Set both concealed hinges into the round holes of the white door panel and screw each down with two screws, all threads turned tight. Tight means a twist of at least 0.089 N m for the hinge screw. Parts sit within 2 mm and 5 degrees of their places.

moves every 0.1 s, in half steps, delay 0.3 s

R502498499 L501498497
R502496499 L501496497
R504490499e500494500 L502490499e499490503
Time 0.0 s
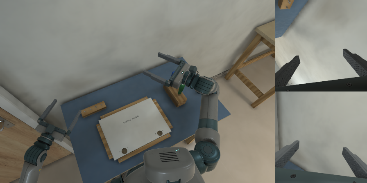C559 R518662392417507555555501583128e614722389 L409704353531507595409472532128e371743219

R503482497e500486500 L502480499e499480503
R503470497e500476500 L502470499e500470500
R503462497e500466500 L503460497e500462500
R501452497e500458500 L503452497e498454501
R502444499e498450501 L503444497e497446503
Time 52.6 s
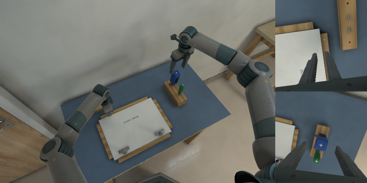C559 R563710419500600500585500553085e624644358 L452756367501600500455500589023e420680287

L433508545
L459504528
hold
hold
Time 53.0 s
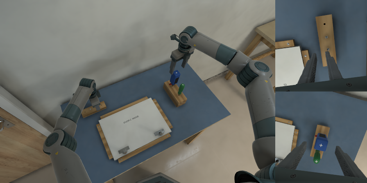C559 R563710419500600500585500553085e624644358 L433758378501600500455501589026e423675293

hold
hold
hold
hold
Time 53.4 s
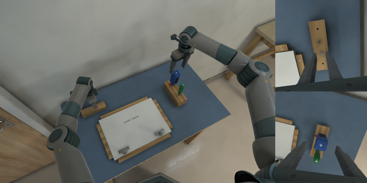C559 R564710419500600500585500553085e625644358 L429759381500600500455500589026e427673296

L501498497
L503498497
hold
hold
L501498497
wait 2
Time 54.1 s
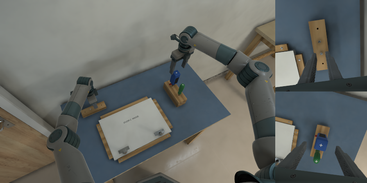C559 R563710419500600500585500553085e625644358 L430759381500600500455500589026e427673296

L499510498
L499522498
L501530497
L501530497
L501520497
hold
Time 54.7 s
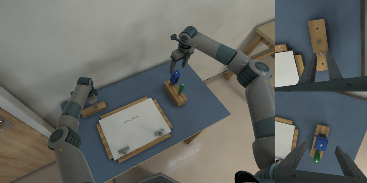C559 R563709419500600500585500553085e625644358 L430760381500600500455500589026e428674297

hold
hold
hold
hold
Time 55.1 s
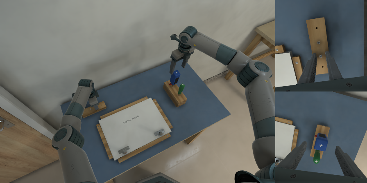C559 R563710419500600500585500553085e625644358 L430765381500600500455500589026e430676298

hold
L500496496
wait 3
L500498496500502500474
hold
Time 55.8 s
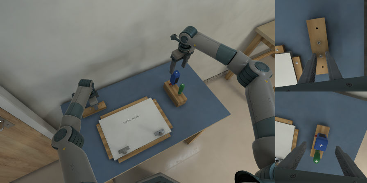C559 R564710419500600500585500553085e625644358 L430765381500600500455500589026e430676297

hold
hold
L500494496
L500478496
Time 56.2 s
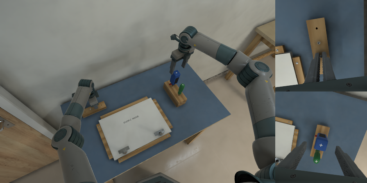C559 R564710419500600500585500553085e625644358 L430765381500600500456500590008e430676297

L505462492
L529458470e469504473
L557466442
L580478418
L593486407
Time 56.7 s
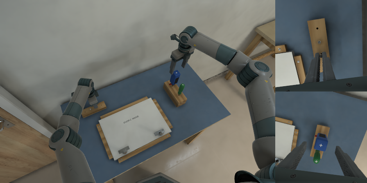C559 R563710419500600500585500553085e625644358 L430761380500600500456499590008e428675297

L599492400
L601492400
L598494397
L596494393
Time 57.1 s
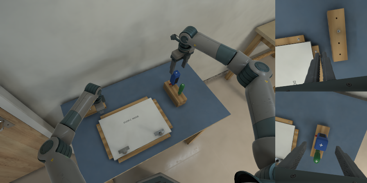C559 R563709418500600500585500553085e625644358 L444757367499600501456498590008e419678286

L592494388
L587492386
L582492383
L581494381
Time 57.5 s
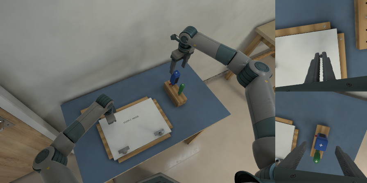C559 R563710419500600500585500553085e624644358 L461756349499600501456499590008e414683278

L576494385e508536471
L570496392
L557496414
L542496437
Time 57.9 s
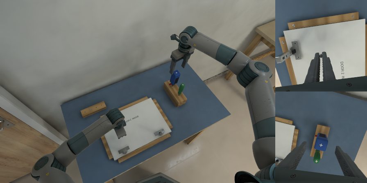C559 R563709419500600500585500553085e624644358 L476755328500600501456499590008e412688272

L524498463
hold
hold
hold
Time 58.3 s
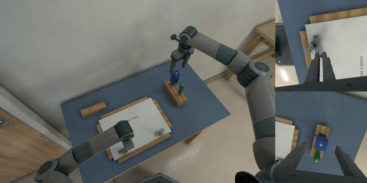C559 R564709418500600500585500553085e624643358 L485754314500600501455499590008e414693268

hold
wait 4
L502514499
L504528499
L504538499
